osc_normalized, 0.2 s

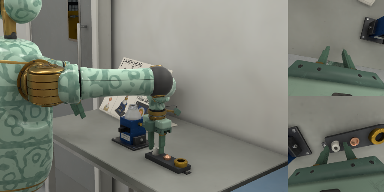R 533 -159 41, 0 0 -100, 0 -100 0, 45. L 429 215 103, 37 0 -93, 0 -100 0, 40. Base. Camera -433 -1250 626, 62 75 -25, 77 -63 1

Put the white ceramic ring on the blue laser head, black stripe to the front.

[0.000, 0.001, -0.022, 0.000, 0.000, 0.000, 0.17, -0.006, 0.031, 0.003, 0.000, 0.000, 0.000, 0.27, 0.000, 0.000, 0.000]
